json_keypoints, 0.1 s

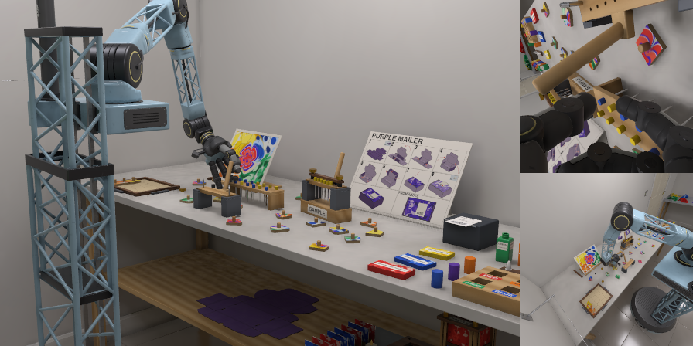R 574 107 122, 5 -83 -55, 19 55 -81, 19, tips 0 -22 176, 30 121 160, 0 20 178, -30 -25 119. Camera -823 -1824 583, 61 77 -19, 79 -62 0
{"arm": {"points": [567.3, 206.8, 187.8, 570.0, 96.0, 137.9, 577.5, 117.4, 106.1], "thumb": [0.0, -22.4, 175.9], "index": [30.3, 121.5, 159.9], "middle": [0.0, 20.0, 178.0], "ring": [-30.3, -25.5, 119.4]}}

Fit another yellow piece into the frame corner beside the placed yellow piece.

{"arm": {"points": [564.0, 225.1, 187.0, 566.5, 114.3, 137.1, 574.0, 135.7, 105.3], "thumb": [0.0, -22.5, 175.8], "index": [30.3, 125.8, 155.7], "middle": [0.0, 20.6, 178.0], "ring": [-30.3, -25.4, 119.3]}}
